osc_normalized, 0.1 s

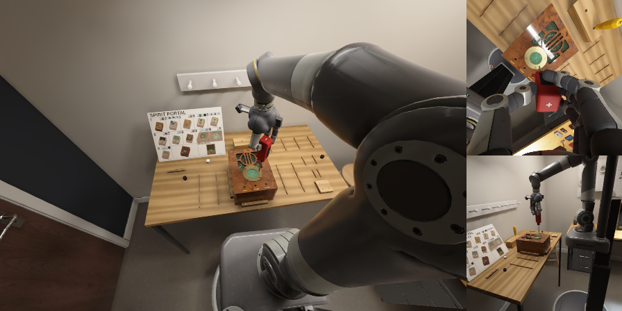R 455 -4 355, 7 -11 -99, 76 -63 12, 35, tips 0 -24 173, 30 5 171, 0 34 179, -30 32 179. Base. Head -5 50. Camera 16 149 822, 63 -6 -77, -9 -100 0

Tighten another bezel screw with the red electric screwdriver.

[-0.032, 0.001, -0.010, 0.001, -0.010, -0.018, 0.74, 0.000, 0.000, 0.000, 0.000, 0.000, 0.000, 0.000, 0.000, 0.000, 0.000, 0.000, 0.000, 0.000, 0.000, 0.000, 0.000, 0.000]
